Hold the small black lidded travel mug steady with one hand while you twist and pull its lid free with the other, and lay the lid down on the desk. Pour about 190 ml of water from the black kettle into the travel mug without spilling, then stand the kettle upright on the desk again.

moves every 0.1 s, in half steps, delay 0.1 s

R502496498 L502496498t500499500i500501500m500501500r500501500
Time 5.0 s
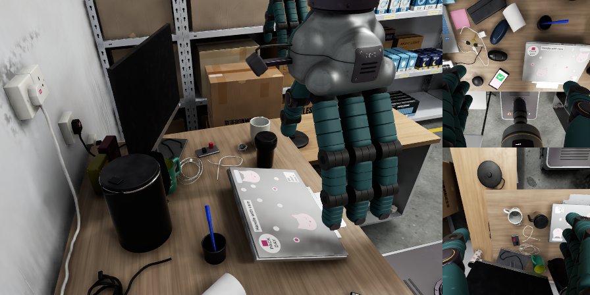C533 R545568512500600500523500403202t500381732i537616735m500616735r463616735e645429502 L537573354500600500478500598202t500620732i537383734m500383734r463383734e638438349

R502500494500506500500t500506500i500494500m500494500r500494500 Lt500494500i500506500m500506500r500506500
R499506488500516500500t500511500i500489500m500489500r500489500 Lt500488500i500512500m500512500r500512500
R495518476500530500500t500511500i500489500m500489500r500489500 L504498498t500489500i500512500m500512500r500512500
R490530463500542500500t500509499i500489499m500489499r500489499 Lt500490500i500511500m500511500r500511500
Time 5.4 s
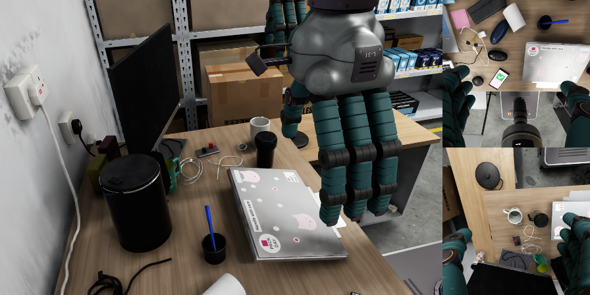C533 R545569511500600500518500402195t500386732i537610735m500610735r463610735e644430501 L536573354500600500478500598195t500614732i537390735m500390735r463390735e638438349

R485544449502548500500t500507499i500489499m500489499r500489499 Lt500493500i500511500m500511500r500511500
R479554437502548500500t500506500i500489500m500489500r500489500 Lt500494500i500511500m500511500r500511500
R476564429500546502500t500507500i500488500m500488500r500488500 Lt500494500i500511500m500511500r500511500
R476566427500546502500t500508500i500487500m500487500r500487500 Lt500493500i500511500m500511500r500511500
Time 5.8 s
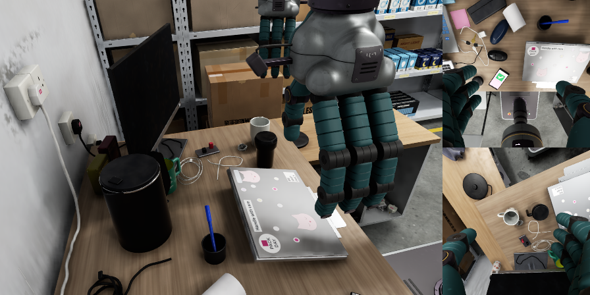C533 R541581499501600500479500402169t500397732i537594734m500594734r463594734e637432498 L537573354500600500478500598168t500602733i537406735m500406735r463406735e638438349

R476566425500548502500t500508500i500488500m500488500r500488500 Lt500492500i500511500m500511500r500511500
R476566425500548502500t500509500i500488500m500488500r500488500 Lt500491499i500511500m500511500r500511500
R476566429500546502500t500509499i500488500m500488500r500488500 Lt500491499i500511500m500511500r500511500
R479570435500546502500t500510499i500488500m500488500r500488500 Lt500491499i500512500m500512500r500512500
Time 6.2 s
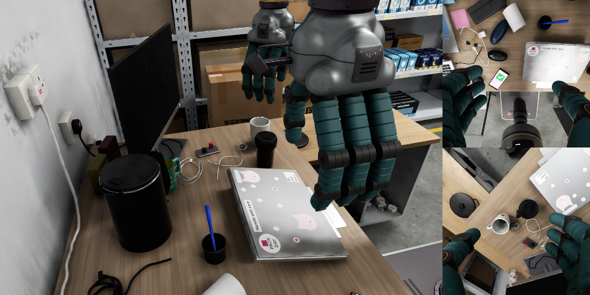C533 R536594486501600500449501414148t500405732i537581734m500581734r463581734e624438490 L537573354500600500478500598148t500594733i537418735m500418735r463418735e638438349

R487568451500548502500t500510500i500488500m500488500r500488500 Lt500490500i500512500m500512500r500512500
R494564472500548504500t500511500i500488500m500488500r500488500 Lt500490500i500512500m500512500r500512500
R499548490500540504500t500511500i500495500m500495500r500495500 Lt500489500i500512500m500512500r500512500
R504530498498532504500t500512500i500495500m500495500r500495500 Lt500489500i500505500m500505500r500505500
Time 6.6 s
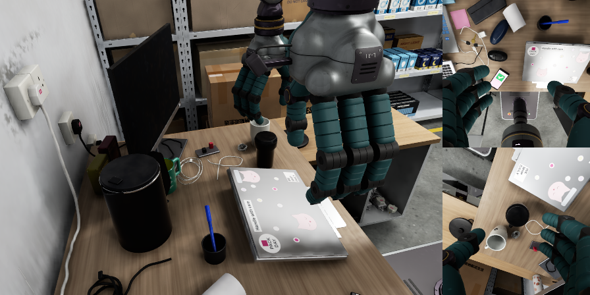C533 R532611476501600501420501440119t500418732i537565734m500565734r463565734e613446482 L536573354500600500478500598120t500582732i537434735m500434735r463434735e638438349

R504512500498520502500t500512500 Lt500489500i500505500m500505500r500505500
Rt500511500 Lt500489500i500503500m500503500r500503500
R502496498t500504500i500497500m500497500r500497500 Lt500488500
Rt500515498i500491499m500491499r500491499 Lt500499500i500501500m500501500r500501500
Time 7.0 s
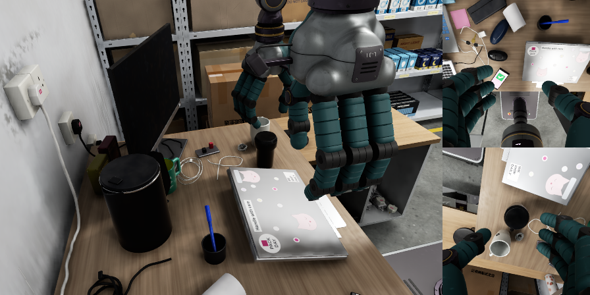C533 R532614476500600500413500451103t500431732i537562734m500562734r463562734e611447480 L537573354500600500478500598102t500570732i537440735m500440735r463440735e638438349

Rt500504500i500500501m500500501r500500501 Lt500490499i500507499m500507499r500507499
Rt500512499i500496500m500496500r500496500 Lt500498500i500501500m500501500r500501500
Rt500497501i500505501m500505501r500505501 Lt500495500
R504492498i500503500m500503500r500503500 L504494496
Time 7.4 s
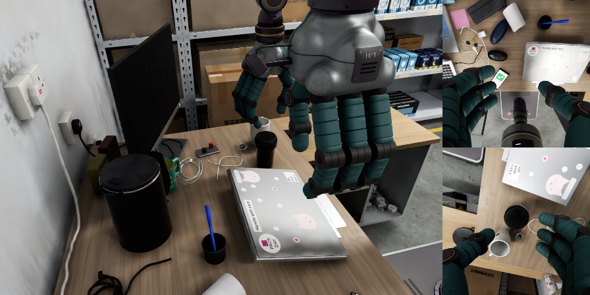C533 R532614476500600500413500450090t500440731i537558735m500558735r463558735e611447480 L537573354500600500478500598092t500563732i537443734m500443734r463443734e638438349

L506492496
R504492498
Rt500499500
hold
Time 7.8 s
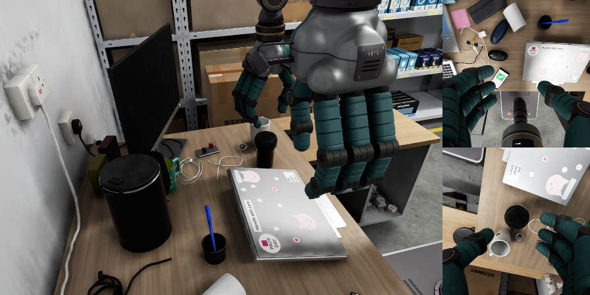C533 R532613476500600500413500450097t500436732i537561735m500561735r463561735e612447480 L537573354500600500478500598092t500562732i537442735m500442735r463442735e639438348

Rt500502500i500498500m500498500r500498500
R502502496t500504500
R504508496500498500500t500501500i500499500m500499500r500499500
R504520494502496500500t500501500i500499500m500499500r500499500
R504532492502494502500
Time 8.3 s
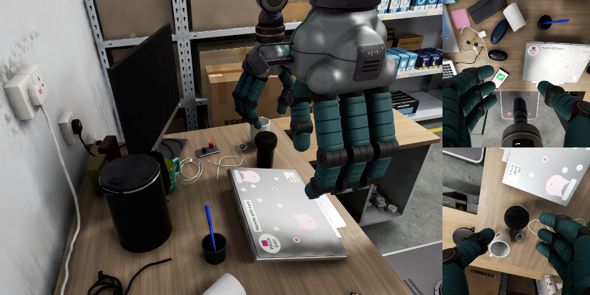C533 R532614475500600500413500450095t500438732i537560735m500560735r463560735e611448480 L537573354500600500478500598092t500562732i537442735m500442735r463442735e639438349

R505548490500492502500
R507558490500492502500
R504556492
R504550494500498500500
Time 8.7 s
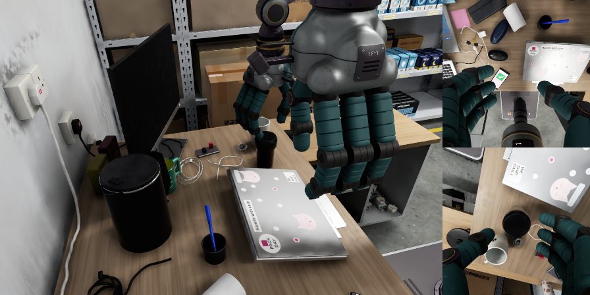C533 R533624474500600500416500445094t500438732i537560735m500560735r463560735e607453479 L537573354500600500478500598092t500562732i537442735m500442735r463442735e639438349

R502538498500498502500
R504528498
R504516498
R504508498
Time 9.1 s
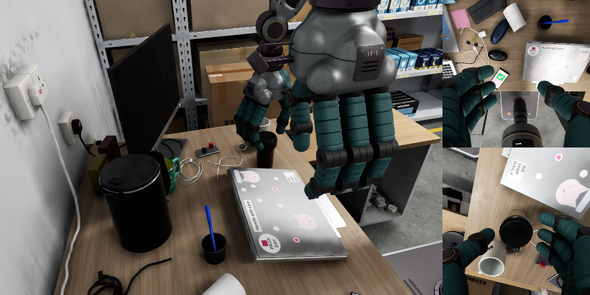C533 R533633473500600500417500444094t500438732i537560735m500560735r463560735e602459479 L537573354500600500478500598092t500562732i537442735m500442735r463442735e639438349

R502502500
hold
hold
hold
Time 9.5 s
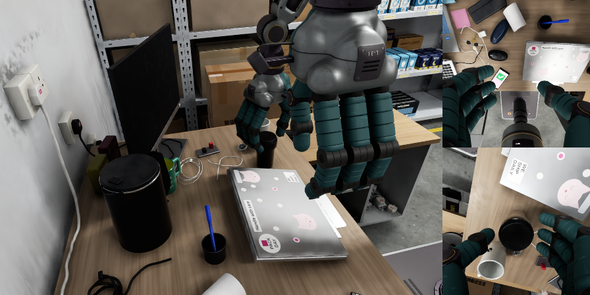C533 R533636473500600500417500444094t500438732i537560735m500560735r463560735e601460479 L537573354500600500478500598092t500562732i537442735m500442735r463442735e639438349

Rt500505500i500495500m500495500r500495500
hold
Rt500505500i500495500m500495500r500495500
Rt500505500i500495500m500495500r500495500
Rt500505500i500495500m500495500r500495500
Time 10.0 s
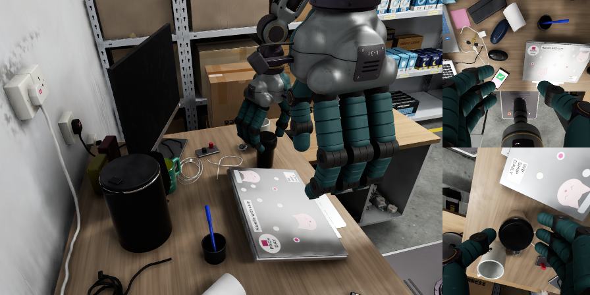C533 R533636473500600500417500444087t500441732i537556735m500556735r463556735e602460479 L537573354500600500478500598092t500562732i537442735m500442735r463442735e639438349

Rt500505500i500494500m500494500r500494500
Rt500505500i500494500m500494500r500494500
Rt500501500i500494500m500494500r500494500
Ri500494500m500500499r500494500
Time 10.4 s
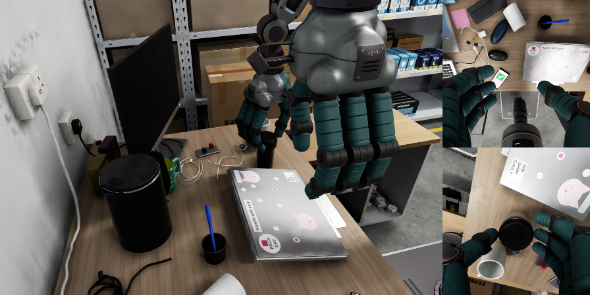C533 R533636473500600500417500444077t500446732i537551735m500551735r463551735e602460479 L537573354500600500478500598092t500562732i537442735m500442735r463442735e639438349

Ri500494499r500494499
Ri500494500r500494500
Ri500494500r500494500
Ri500495500r500495500
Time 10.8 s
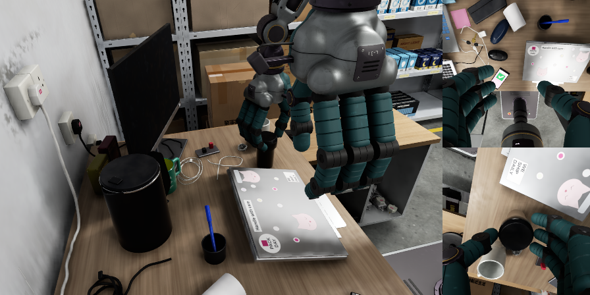C533 R533636473500600500417500444077t500446732i537544735m500551734r463544735e602460479 L537573354500600500478500598092t500562732i537442735m500442735r463442735e639438349

Ri500494500r500494500
Ri500494500r500499500
Ri500495500
Ri500495500
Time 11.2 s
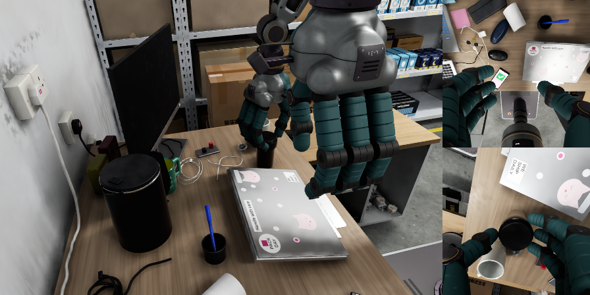C533 R533636473500600500417500444077t500446732i537536735m500551734r463539735e602460479 L537573354500600500478500598092t500562732i537442735m500442735r463442735e639438349

Ri500495500
Ri500495500
Ri500494500
Rt500512497i500495498m500495499r500493498
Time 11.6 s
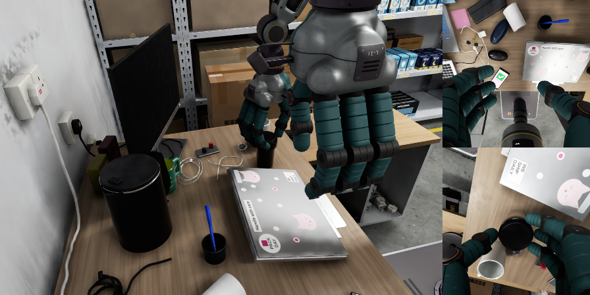C533 R533636473500600500417500444077t500445732i537531735m500551734r463539735e602460479 L537573354500600500478500598092t500562732i537442735m500442735r463442735e639438349

Rt500527493i500489496m500487498r500486496
Rt500540488i500482493m500480496r500479494
Rt500539488r500479494
Rt500539488i500481494m500479496r500478494
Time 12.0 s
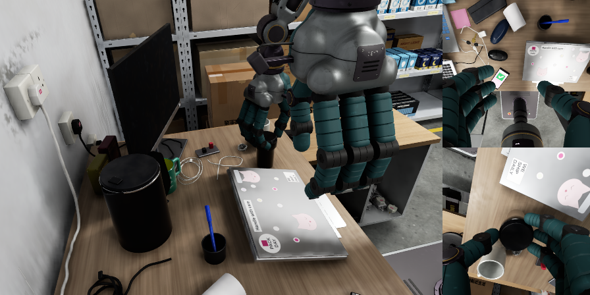C533 R533636473500600500417500444072t500449731i537529734m500550734r463538734e602460479 L537573354500600500478500598092t500562732i537442735m500442735r463442735e639438349

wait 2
R502490498 L504500500500502502500
R502482496 L506502502500502504500
R502468496 L508504504502504508500
R502456494 L512506505501506512500
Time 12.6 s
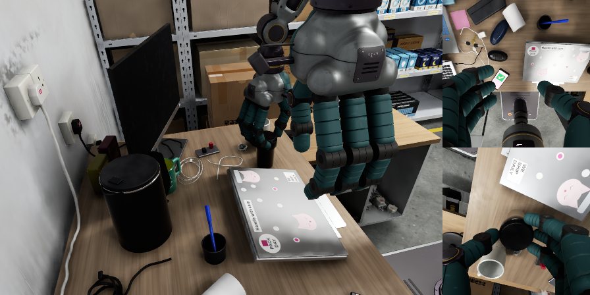C533 R533635473500600500417500444072t500449731i537528734m500549734r463538735e602459479 L537573354499600500479500598092t500562732i537442735m500442735r463442735e639437349

R502442492500502500500 L516512507501508516500
R501430490500508500500 L517516511501510520500
R498420492500520500500 L519520513503512524500
R501414490500534498500 L521522513503514526500
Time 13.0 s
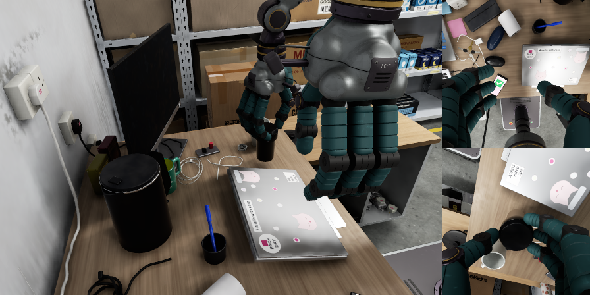C533 R533624472499600500416499446072t500449731i537528734m500549734r463538735e607452478 L539577356488599501485498599092t500562732i537442735m500442735r463442735e645432347

R501414486502544498500 L523522513503514526500
R499416482502550498500 L523522515503514526500
R496424466500550498500 L521524515503514526500
R491436449500550498500 L521524513503514526500
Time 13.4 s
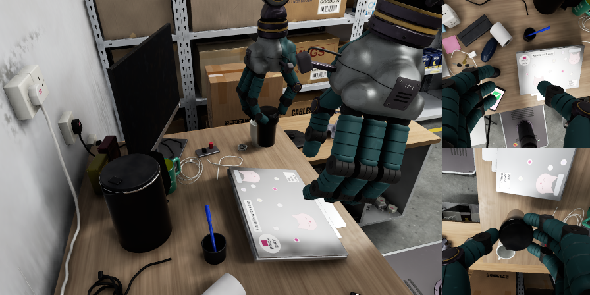C533 R532607470499600500403499474072t500449731i537528734m500549734r463538735e614443474 L542582360470595505497494600092t500562732i537442735m500442735r463442735e653427344

R488458433502552500500 L521526513503514524500
R486476421502552500500 L521526513503514524500
R487490413502550500500 L521526515503514524500
R485494415500550500500 L521526515503512524500
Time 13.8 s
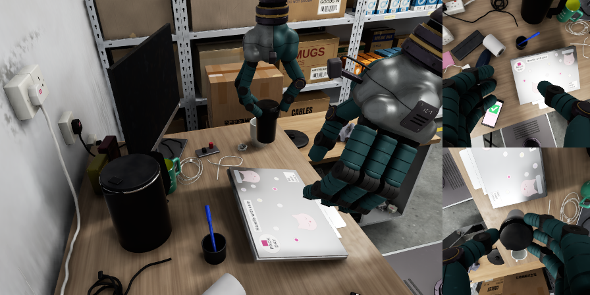C533 R530599459500600500400500508072t500449731i537528734m500549734r463538735e616439464 L545587363456589509507493600092t500562732i537442735m500442735r463442735e656425342

R486498417500550500500 L519526515503512524500
R488496417500550500500 L519526513503514526500
R487496415500550502500 L517528513503514526500e458530496
R487496415500550502500 L517530513503514524500
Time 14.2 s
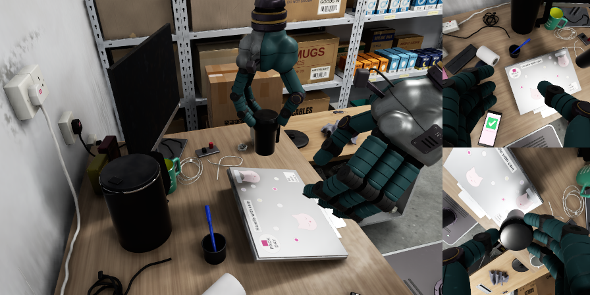C533 R527598442501600501410500544072t500449731i537528734m500549734r463538735e613441449 L548593367441579516518494598092t500562732i537442735m500442735r463442735e653427342

R486496417500548502500 L515530515503514524500
R486496417500548502500 L513532515505514524500
R486496417500550502500 L509532515505514524500
R487496415500550502500 L505534514507514526500
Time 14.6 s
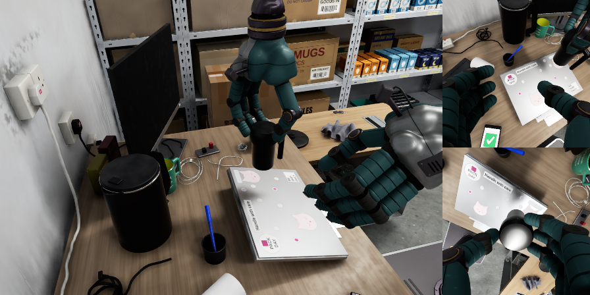C533 R523598422500600501436500577072t500449731i537528734m500549734r463538735e612444434 L550600371428565525530497595092t500562732i537442735m500442735r463442735e642436341

R486496417500550502500 L501536514507512526500e421590484
R486496419500548502500 L495538512509512525500e421600482
R488496425500542500500 L487536511509512525500
R490494433500534502500 L483536509509510523500
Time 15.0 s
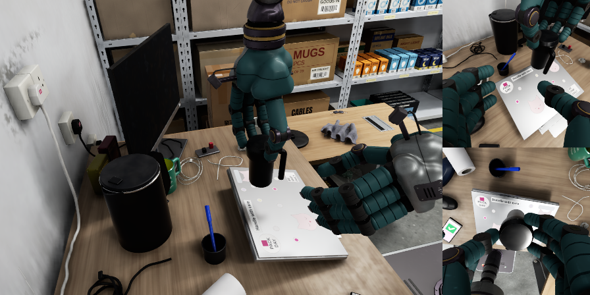C533 R520599405501600501469499595072t500449731i537528734m500549734r463538735e612450420 L550607374420550534539500592092t500562732i537442735m500442735r463442735e627452338

R493496444500520502500 L483530509509508519500
R494496460 L488522507507506514500
R498494472498500500500 L494514506506504508500
R499496484 L496508504504502504500
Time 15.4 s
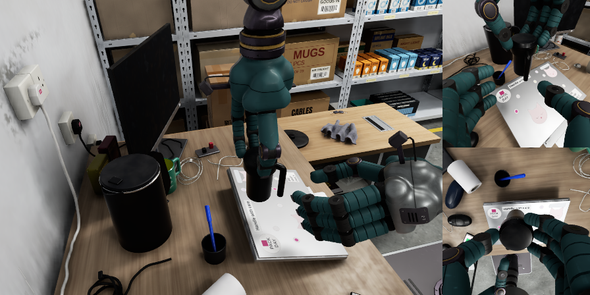C533 R517598393500600502486498599072t500449731i537528734m500549734r463538735e612454411 L546613376417537542545500589092t500562732i537441735m500441735r463441735e617469333

R500496494
L500498502500500502500
L502496502
hold
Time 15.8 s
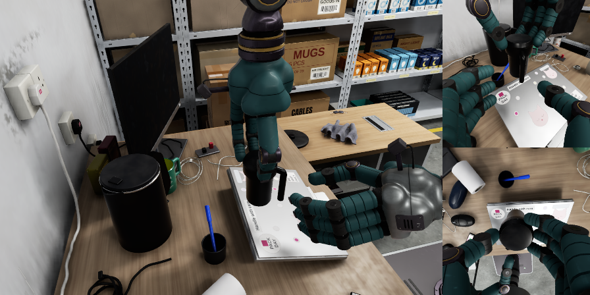C533 R517599390501600501486499599072t500449731i537528734m500549734r463538735e612455410 L546614376416534543546500589092t500562732i537441735m500441735r463441735e615473332

hold
R502496500
hold
R500496502 L500496502
hold
R502496502500502500500
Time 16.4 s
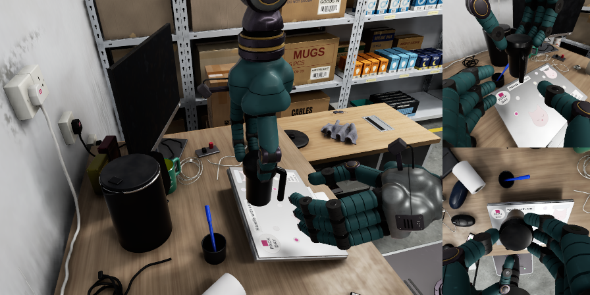C533 R517599390501600501486499599072t500449731i537528734m500549734r463538735e611455410 L546614376416534543546500589092t500562732i537441735m500441735r463441735e615473332

hold
hold
L496498504t500495500i500505500m500505500r500505500
L487500509
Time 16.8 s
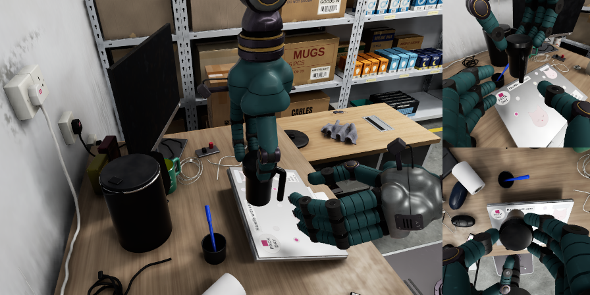C533 R517599390501600501487499599072t500449731i537528734m500549734r463538735e611455410 L545614377416534543546500589092t500562732i537441735m500441735r463441735e615473332

L475500517t500499500i500501500m500501500r500501500e493506520
L465502524t500491499i500504499m500504499r500504499
L450504531t500498500i500501500m500501500r500501500
L442504535t500493499i500504499m500504499r500504499
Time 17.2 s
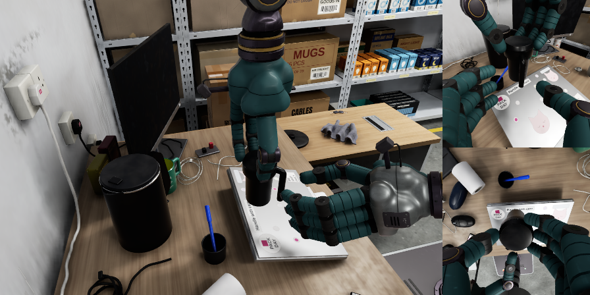C533 R517599390501600501487499599072t500449731i537528734m500549734r463538735e611455410 L540615379416534543546500589085t500558732i537445735m500445735r463445735e614474335

L438504535t500502500i500500501m500500501r500500501e488512533
L440502535
L448502533i500499500m500499500r500499500
L459502526
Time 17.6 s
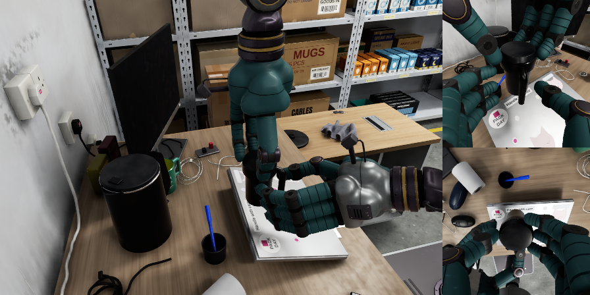C533 R517599390500600501487499599072t500449731i537528734m500549734r463538735e612455410 L529617386416533544546500589079t500554731i537447735m500447735r463447735e612477341

L471500516
L483498511
L496498506
hold
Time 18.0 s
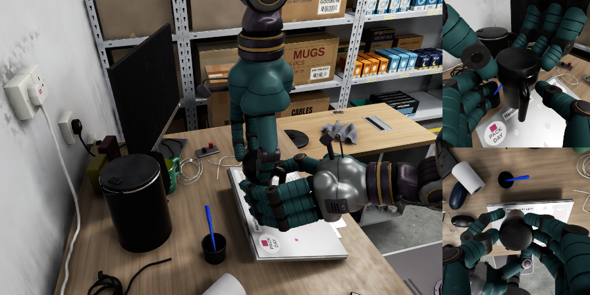C533 R517599390500600501487499599072t500449731i537528734m500549734r463538735e612455410 L520618391416534543546500589081t500556731i537447734m500447734r463447734e611478343

hold
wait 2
L502496498
hold
hold
